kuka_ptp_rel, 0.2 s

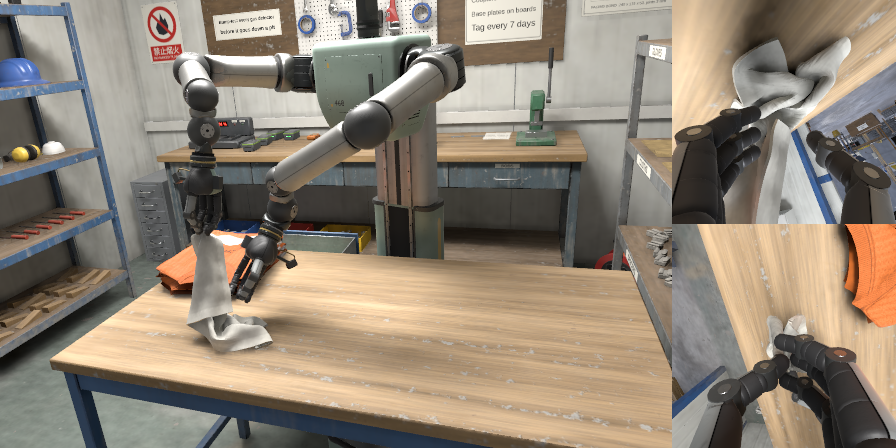R joints 99 26 -105 92 -72 -5 -36, 617 -125 1050, 25 1 -97, -95 -21 -24, 0, tips 0 -4 142, 23 0 143, 0 14 149, -23 0 143. L joints 78 6 -117 89 -50 -53 39, 596 -27 894, 68 -4 -74, 45 81 38, 46, tips 0 32 145, 23 -31 147, 0 -31 147, -23 -31 147. Torso joints 847. Base. Camera 1296 900 1449, -71 -62 -33, -63 77 -8

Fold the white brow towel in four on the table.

R: GRIP(0.0)
L: PTP_REL {A1 -0.05, A2 -0.74, A3 -0.28, A4 -2.27, A5 1.54, A6 1.27, A7 -1.62}
L: GRIP(46.2)
L: SET_thumb({thumb_x 0.0, thumb_y 1.6, thumb_z 0.5})
